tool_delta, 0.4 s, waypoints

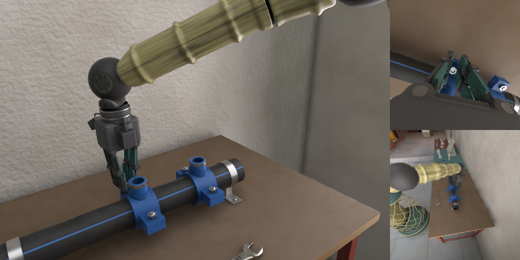R -176 354 599, 0 100 -1, 76 1 65, 16. Camera 453, -2 37 93, 100 4 0

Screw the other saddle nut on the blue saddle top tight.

R494515500499501600493
